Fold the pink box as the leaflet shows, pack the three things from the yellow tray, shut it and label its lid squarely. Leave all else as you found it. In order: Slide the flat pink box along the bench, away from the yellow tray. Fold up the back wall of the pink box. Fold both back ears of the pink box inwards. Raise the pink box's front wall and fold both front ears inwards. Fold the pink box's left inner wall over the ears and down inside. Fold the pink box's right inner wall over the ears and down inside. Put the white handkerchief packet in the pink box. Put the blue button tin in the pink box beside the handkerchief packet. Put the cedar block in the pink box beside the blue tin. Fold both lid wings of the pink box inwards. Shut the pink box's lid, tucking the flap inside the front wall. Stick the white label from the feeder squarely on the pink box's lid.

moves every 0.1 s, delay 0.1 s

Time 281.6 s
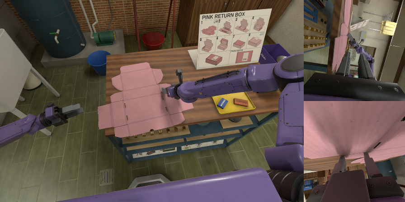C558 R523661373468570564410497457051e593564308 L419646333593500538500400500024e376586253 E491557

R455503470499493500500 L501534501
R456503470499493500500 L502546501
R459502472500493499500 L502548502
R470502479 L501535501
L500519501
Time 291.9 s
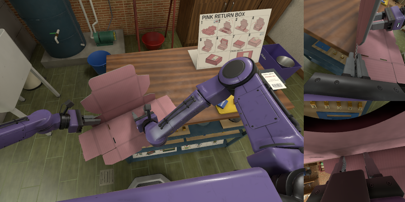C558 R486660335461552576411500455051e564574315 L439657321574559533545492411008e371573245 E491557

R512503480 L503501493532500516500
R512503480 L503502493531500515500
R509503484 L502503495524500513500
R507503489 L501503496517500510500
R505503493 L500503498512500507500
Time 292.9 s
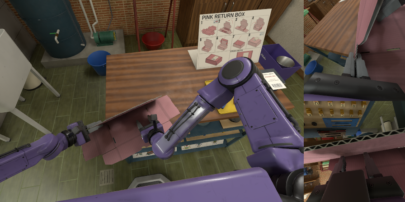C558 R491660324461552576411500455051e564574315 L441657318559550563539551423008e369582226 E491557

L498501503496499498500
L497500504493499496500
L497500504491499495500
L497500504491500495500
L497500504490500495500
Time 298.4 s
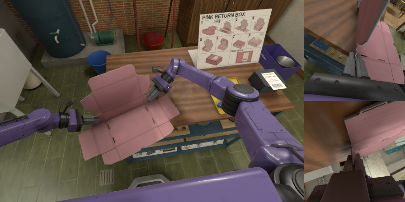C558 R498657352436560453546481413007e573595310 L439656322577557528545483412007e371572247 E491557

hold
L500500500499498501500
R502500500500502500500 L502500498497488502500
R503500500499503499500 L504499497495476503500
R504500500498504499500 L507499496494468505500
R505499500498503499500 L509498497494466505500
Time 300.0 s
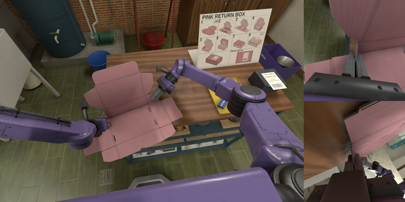C558 R502657352434559454536472411007e577595308 L447655323501578563599491510007e389550273 E491557

R504500500497502498500 L512500506493467509500
R504500500498502499500 L511500507493467510500
R505500499498502499500 L511500508492467510500
R505500499498502499500 L511500508492468510500
R505501499497502498500 L511501509493468510500
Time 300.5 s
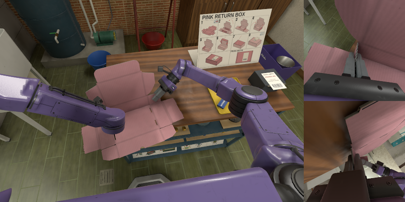C558 R504657352433558454533467411007e578595308 L451655326462581545583508555007e411550289 E491557

R504501499497502498500 L510501509493468511500
R504500500497502498500 L509501510493468511500
R504500499498504498500 L508501510493472510500
R506500497500512495500 L506501507496490504500
R507499494502522491500 L504500503500511497500
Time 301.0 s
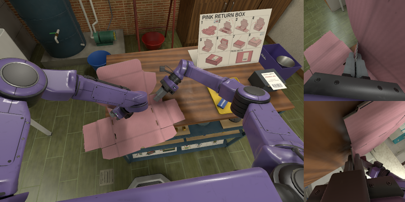C558 R506657351432557454529463412007e580595308 L454655329438577516551525583007e430558296 E491557

R507498491503530489500 L501498500503527491500
R507497489504534488500 L500498499504533488500
R505497490504535488500e550491472 L499498500504534487500
R505497491504535488500 L499499501503534488500
R504497491504535488500 L498499501503533488500e455487480
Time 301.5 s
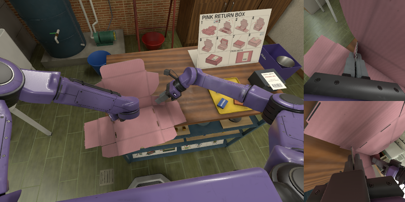C558 R509657349429569484488465407007e602593299 L455655330452581533574517565007e421554294 E491557

R503497491504534488500 L498499501503533488500
R502498491503534488500 L498499501503532488500
R500498492503534488500 L498500502503530489500
R498498493503535488500e496499504 L499500502502523492500
R497499494503535487500e487504510 L499500502501515495500
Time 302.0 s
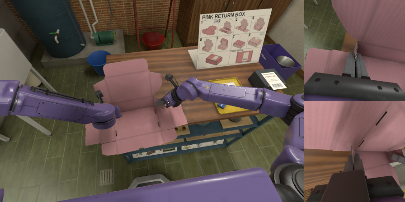C558 R510655344446581523436478427007e611586294 L454654331491585552598499520007e402551284 E491557

R496499495503535487500e478507516 L501500502501509497500
R496499497503535487500e470508521 L501500502500508498500
R495499497503534487500e463506525 L501501502500507498500
R494500498503534487500 L500500502500507498500
R494500498503534487500 L501500503501507497500
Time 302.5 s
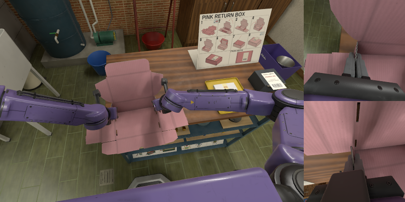C558 R509655342479586546406494467007e602589300 L454654332502585553600495506007e396551280 E491557

R494501499503535486500 L501500503501507497500
R494501499502535486500 L501500503501507497500
R494501500502535486500 L501500502500507498500
R495502500501534486500 L501500502500508498500
R495502501502534487500 L501500502500508498500
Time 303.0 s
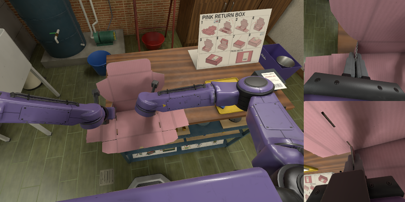C558 R507655342520584550402513516007e579587311 L454654333509584554600491496007e393552277 E491557

R496502501502534487500 L501500503501508498500
R496502501502531488500 L501500503501507498500
R499501500500513495500 L501500502500505498500
R503500498499491504500
R507499496498473511500
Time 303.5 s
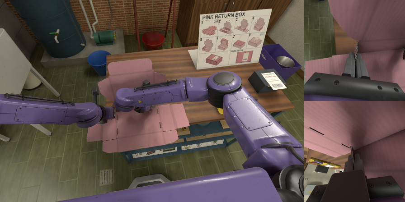C558 R505655343549578538418526552007e557585313 L455655333517583553598488487007e391552275 E491557

R509499496497467513500
R509500497497466513500
R508500498497466513500
R508500499497466514500
R509501500497466514500
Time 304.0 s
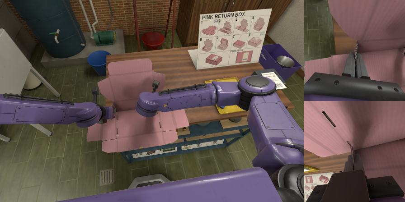C558 R508654342512585551401509507007e580587311 L455655334518583552598488486007e391552275 E491557

R509501501497466514500
R509501501498468513500e552504468
R506501501499477509500
hold
hold
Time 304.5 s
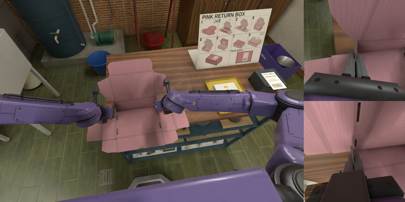C558 R511654342475586545407491464007e604588299 L455654334517583553598488486007e390552275 E491557

R500501501500499500500
hold
hold
R500501501500500500519 L500500501500500500519
hold
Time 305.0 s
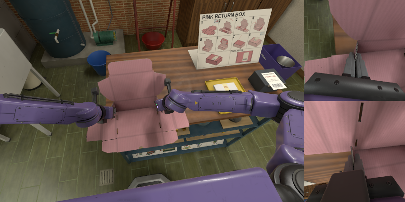C558 R511654342473586544408491463007e605588298 L455654334517583553598488487007e391552275 E491557

hold
hold
R501496497 L499497497
R507477488 L496478485
R513458478502500499500 L492460474501499499500
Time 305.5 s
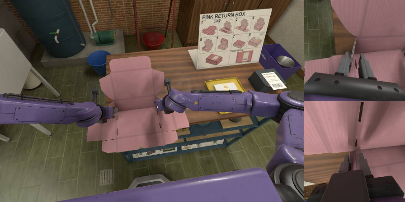C558 R511654342474586544408491463026e605588298 L455654334517583553598488487026e390552275 E491557

R513458479513498498500 L492461474507493490500
R508471484526496497500 L495477482512486480500
R503486491535494496500e506509491 L496494491517480472500
R500492493539493494500e501516494 L495500496519478469500
R501493490540493492500e496520496 L494500493520477469500
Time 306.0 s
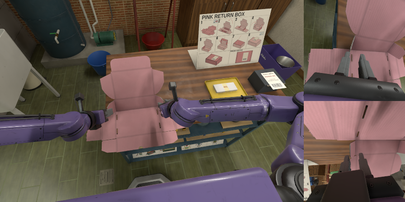C558 R515641336474571565409505458026e611584294 L452643326525571566595468498026e377556260 E491557

R504494483540493489500e492521499 L495500488520478469500
R506494475539493486500e489524499 L495500482520477469500
R507497469537494482500e488527499 L495501477520477469500
R508501462534493478500e489530494 L496503470520477469500
R511506456530493473500e492532489 L498505462520477470500
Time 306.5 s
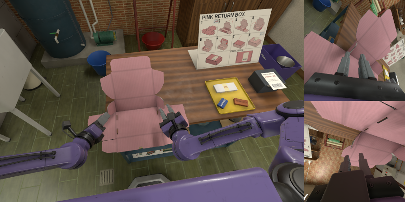C558 R517639327475532592419545462026e609593293 L450644320523538590570429512026e371577245 E491557

R513512449524493468500e497533482 L501508449520477471500
R515517444519494465500 L504510438518477473500
R515523443514494462500 L507514430515478478500
R515529444511496461500 L509519428512480482500
R515536449510500460500 L512527431510481485500e536569474
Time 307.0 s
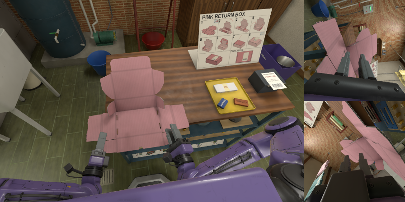C558 R523645305476515596455586475026e608606285 L451647297501509600535407508026e377597246 E491557

R513541457510505462500 L514533439509481484500e541567464
R509541473514514469500 L512537464509478479500
R505537488517520477500 L507537490509478475500
R503525498514518487500 L503527506506483480500
hold
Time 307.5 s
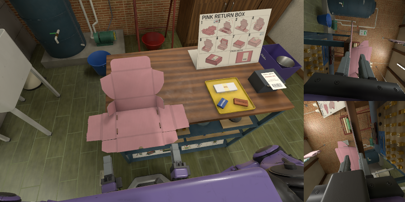C558 R527660293493506600495600493026e602624269 L455659280475500597510400502026e393623236 E491557

hold
hold
R500500499500500500500 L500500499500500500500
hold
hold
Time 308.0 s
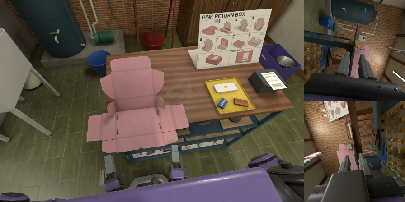C558 R527663292502500600500600500026e598628263 L455663281468500595500400500026e398626235 E491557

R499500523 L492500522
R500500542 L485500541
R500499548 L483499547500501500500
R500500536 L488500536
R500500517 L494500517
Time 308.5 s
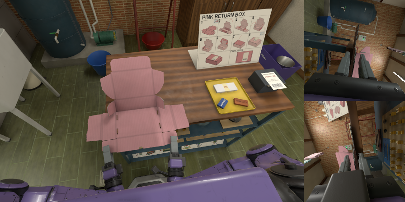C558 R527663304502500600500600500026e598626269 L451663292468500595500400500026e396623243 E491557

R501499505500501500500
hold
L500499500
hold
R499500500500500500474 L500500501500500500474
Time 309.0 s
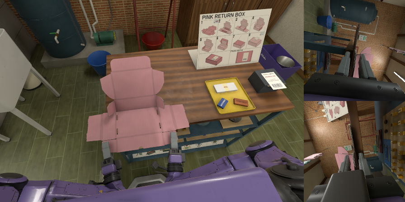C558 R527663307503500600500600500026e597625273 L450663295469500595500400500026e395621248 E491557

hold
hold
R500500500
R500500501498500500500 L500499500498500500500
R500499501489500499500 L500498500489500498500
R500497501478500497500 L500497501478500496500e487481513
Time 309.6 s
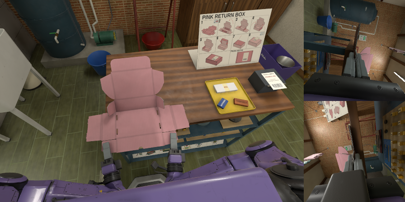C558 R527663307503500600500600500007e597625273 L450663295469500595500400500007e395620248 E491557

R500496501469500495500 L500496501469500495500
R500496501466500494500e515476519 L500496501466500495500
R500496502465500495500e513476518 L500496501465500495500
R500496502465500495500e512477516 L500496502465499495500
R500497502465500495500e510478516 L499497502464499495500
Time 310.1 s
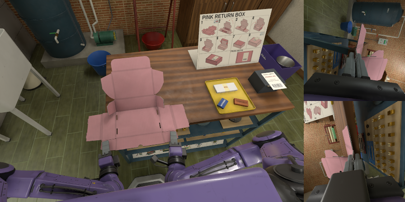C558 R527662307504538592506592462007e602617280 L450662296470538588495408538007e389610254 E491557

R500497502464500494500 L499497502464499495500
R500497502464500494500 L499497503464500495500
R500498503464500494500 L499497503464499495500
R500498503464500494500e500489510 L499498504464499495500
R500499504465500495500 L499498504464499495500
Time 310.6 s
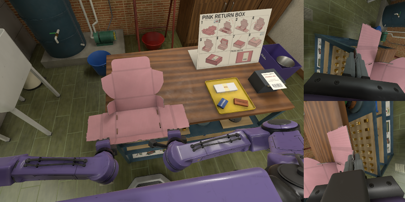C558 R527660308509577563512562422007e605608286 L450660297474577558489438578007e383599257 E491557

R500499504465500495500 L499498505465499495500
R500499505465500495500 L498499505465499495500
R500500505464500494500e484497516 L498499505465499494500
R499500505464501494500e481499517 L498500505464499494500
R500501505464501494500e478499517 L498500505464500495500
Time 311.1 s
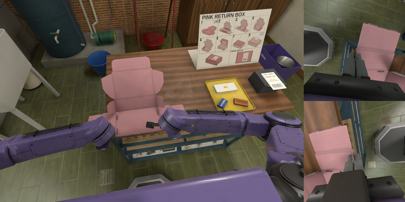C558 R527659310515597518515516402007e602605291 L450660299480597513486484598007e383595261 E491557

R500501505465501494500 L499501505464500495500
R500502505465500494500 L499501505465500495500
R500502504469500495500 L499501505468500495500
R501502502486498498500 L499501504487505496500
R501501499507496502500 L500501502508510498500
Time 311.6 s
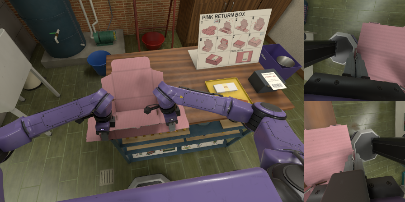C558 R526660312522592469514465407007e592604299 L449660300488592464487535593007e390595270 E491557

R502500496524493505500 L501500500525515499500
R502500495530492506500e523504483 L501499499530517500500e482500478
R501500498526488506500e519503486 L502499502526522500500
R499500503519484504500 L502499506520526500500
R498500506512479503500 L503499510513531500500
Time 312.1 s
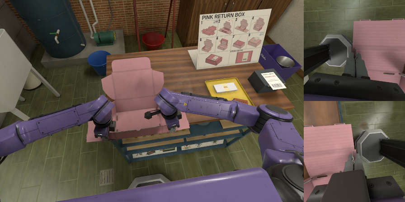C558 R527659312518598493525488404007e598604296 L450660302484598490507512599007e386594267 E491557

R497500508507476502500 L504499512508534500500
R496500508505474501500 L506499512505536500500
R495500508504474500500 L508499512503536501500
R494500507504473500500e502496501 L509499511503536501500
R494500506504475500500 L510499509503534501500
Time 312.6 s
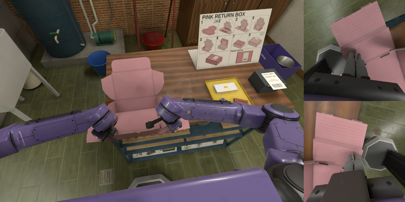C558 R525659314514598511555501417007e600601295 L452659306485598511552499585007e385591266 E491557

R495500504503482500500 L508499506502524501500
L505499503501513500500
hold
R500501500500499500500 L500500500
L500500500500500500500
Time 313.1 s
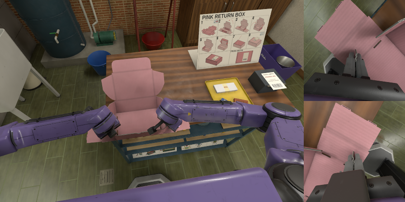C558 R524659316511598518573504432007e601600295 L454659308488598518577498564007e385589267 E491557

hold
hold
R498500501501492500500 L504499502501512501500
R495500503502483499500 L509499504502523502500
R492499503504476499500 L513498505503533503500
R491499503504474499500 L515498504503536503500
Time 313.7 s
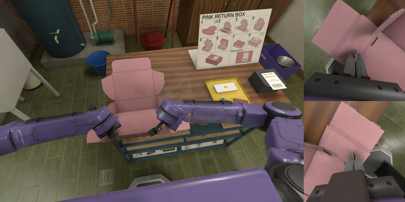C558 R523659316510598520578505438007e601600296 L455659309489597520583498556007e385588267 E491557

R490499502504473499500e500497502 L516498503503536503500e501497503
R490499502504473498500e500497502 L516498501503536504500
R489499501504473498500e499498502 L516498500503536504500
R489499500505474498500e499496502 L516499498503536505500
R489499499505474497500e499496503 L517499496503536505500
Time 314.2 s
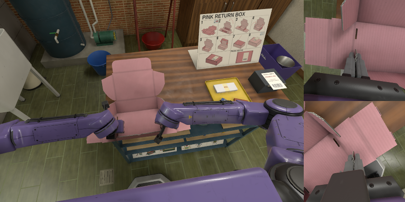C558 R519658318502596529597505476007e601597297 L462658310498596529600502501007e385586269 E491557

R489499498505474497500e499495503 L516499495503535506500
R489499498504474497500e498496503 L516500494503535506500
R489499497504474497500e497496503 L515500492502535506500
R489499496504474496500e498495504 L515501491502535507500
R489499495505474496500e497495504 L513501490502532507500
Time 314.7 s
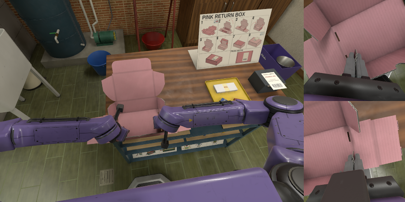C558 R515657317496594534599501510007e600595298 L468658308505594532589510456007e387583271 E491557

R488500494504472495500e496495505 L506500495503513503500
R487500494503471495500e496495505 L498499501502492499500
R487501493503469494500e495494505 L492498505502475495500
R487501492502469494500e495494505 L489497507502468493500
R488502491503468493500e494493506 L487498506503467493500
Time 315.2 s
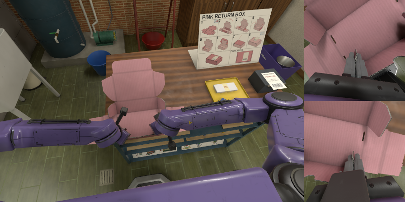C558 R510657315488593536587492549007e599593300 L470657306507593535582515444007e387582272 E491557

R489502490503468493500 L487498505503466493500
R490502489503468493500e493486509 L486498503503466493500
R492502490502472494500e491478512 L486498502502467493500
R497501496501489498500e494479510 L489499501501474494500
R502500503500509503500 L492500500501481496500
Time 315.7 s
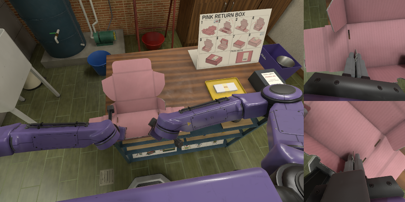C558 R506657311482593533554482582007e597588304 L464657308499591540599507488007e385586269 E491557

R506499508499525506500 L494500500500487497500
R508498510499531508500 L495500500500489497500
R510499510499532508500 L496500500500490498500
R511499509499533508500e506510494 L496500499500490498500
R512499508499533508500e506511493 L496500499500490498500
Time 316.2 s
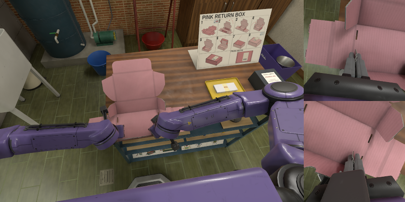C558 R508657314485592536578488562007e597586304 L461657308495591540599501511007e385587268 E491557

R512499507499533508500e506512493 L496500499500490498500
R513500506499533508500 L496499499500490498500
R513500504499532508500 L496500499500490498500
R514501503499532508500 L496500499500490497500
R513501502499531508500 L496500499500491497500
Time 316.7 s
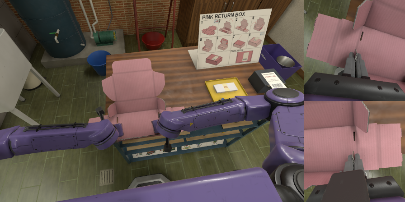C558 R513656316493591540598499520007e599590301 L460656308492591540597498525007e385588267 E491557

R510501501499523506500 L497500499500493498500
hold
L500500500500499500500
hold
hold
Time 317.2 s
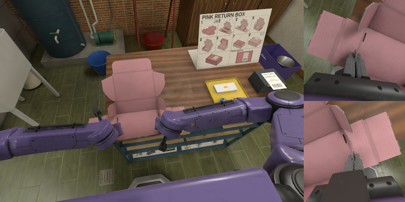C558 R516656316497591540600505496007e600591300 L459657308491591539595496532007e384588267 E491557

R500501500500500500539
hold
hold
hold
R500496501
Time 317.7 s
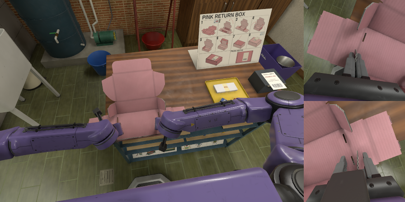C558 R516657316497591540600505496046e600591300 L459656308491591539595496532007e384588267 E491557

R501477508e504491501
R503458513498501500500e506482502
R504456501487504503500e512483498
R504468482475508507500e515491492
R506482468466514510500e519503485
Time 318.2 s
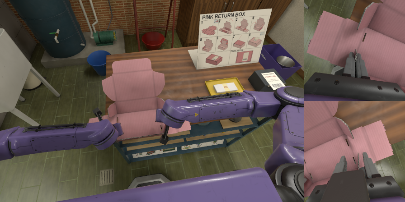C558 R517645318496594534600506493046e602587300 L459656308491591540595496532007e384588267 E491557

R510489465463518511500
R517495468465523511500
R522500471467527511500
R528506476472532510500
R534511481476536510500
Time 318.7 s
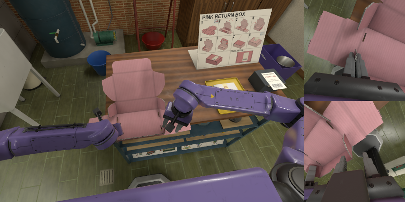C558 R523641305483598489591511460046e612588291 L459657308491591540595496532007e384588266 E491557

R542518488483539509500
R549526495489540508500
R555534503498539507500
R558540511507536506500
R558545517518529507500
